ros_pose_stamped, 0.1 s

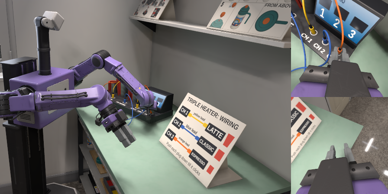R 657 -329 190, 68 -11 -73, -16 -99 0, 30. L 575 299 78, -4 78 -62, 100 6 1, 14. Base. Camera 955 -1203 688, -26 91 -32, 95 29 6
right_pose: {position: {x: 0.6570, y: -0.3287, z: 0.1904}, orientation: {x: 0.926, y: -0.073, z: 0.369, w: 0.029}}
right_gripper: {position: 0.0302}
left_pose: {position: {x: 0.5753, y: 0.2990, z: 0.0784}, orientation: {x: -0.614, y: -0.659, z: -0.302, w: 0.312}}
left_gripper: {position: 0.0136}
base: {forward: 0.0000, left: 0.0000, turn_left: 0.000}

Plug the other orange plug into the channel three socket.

right_pose: {position: {x: 0.6581, y: -0.3280, z: 0.1898}, orientation: {x: 0.926, y: -0.073, z: 0.368, w: 0.029}}
left_pose: {position: {x: 0.5754, y: 0.2989, z: 0.0654}, orientation: {x: -0.616, y: -0.660, z: -0.297, w: 0.310}}
left_gripper: {position: 0.0000}
